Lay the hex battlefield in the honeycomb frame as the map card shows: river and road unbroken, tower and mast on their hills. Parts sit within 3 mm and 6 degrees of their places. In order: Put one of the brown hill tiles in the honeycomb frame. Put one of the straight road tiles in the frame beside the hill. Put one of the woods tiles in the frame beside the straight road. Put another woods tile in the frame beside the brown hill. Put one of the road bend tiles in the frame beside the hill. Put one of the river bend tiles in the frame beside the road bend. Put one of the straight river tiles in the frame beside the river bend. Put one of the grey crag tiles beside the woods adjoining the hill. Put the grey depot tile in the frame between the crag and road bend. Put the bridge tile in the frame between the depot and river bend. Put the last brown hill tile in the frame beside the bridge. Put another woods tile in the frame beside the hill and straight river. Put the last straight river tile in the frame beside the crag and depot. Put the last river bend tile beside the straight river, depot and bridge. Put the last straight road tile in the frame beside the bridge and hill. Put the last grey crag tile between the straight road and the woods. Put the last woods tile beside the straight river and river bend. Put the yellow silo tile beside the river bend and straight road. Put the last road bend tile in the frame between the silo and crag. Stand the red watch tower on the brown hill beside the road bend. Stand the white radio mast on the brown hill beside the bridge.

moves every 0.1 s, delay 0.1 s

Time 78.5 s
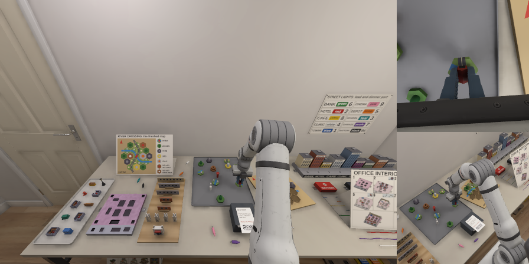C530 R569674394500600501600500491014e554550330

R553496499500506500500
R553499499500506500500
R554500499500506499500
R554501499500506499500
R553501500500507500500
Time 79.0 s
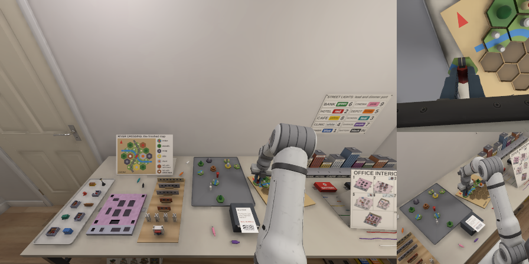C530 R598673394500600501598500480014e569554329

R553501499500507500500
R553501499500506499500
R552501499500504499500
R546503499500503500500
R537504499500502500500
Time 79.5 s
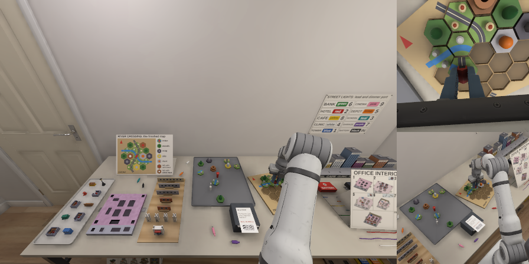C530 R625674394500600501596501470014e583563329

R522502500
hold
hold
hold
R500511499500501500500
